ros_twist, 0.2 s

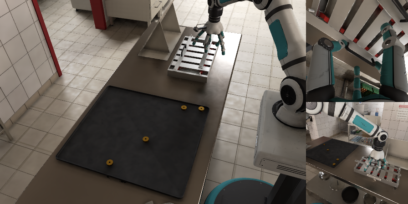R 452 -519 121, 0 0 -100, -29 -96 0, 83, tips 0 -52 146, 89 -29 145, 34 50 147, -21 29 145, -89 -29 145. Base. Camera 273 784 933, 28 -67 -69, -94 -35 -4

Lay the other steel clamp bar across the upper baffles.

twist: {linear: {x: 0.004, y: -0.031, z: -0.069}, angular: {x: 0.00, y: 0.00, z: 0.00}}
gripper: {position: 0.068}
thumb: {thumb_x: 0.000, thumb_y: 0.000, thumb_z: 0.000}
index: {index_x: 0.000, index_y: 0.000, index_z: 0.000}
middle: {middle_x: 0.000, middle_y: 0.000, middle_z: 0.000}
ring: {ring_x: 0.000, ring_y: 0.000, ring_z: 0.000}
little: {little_x: 0.000, little_y: 0.000, little_z: 0.000}
cmd_vel: {linear: {x: 0.000, y: 0.000}, angular: {z: 0.00}}
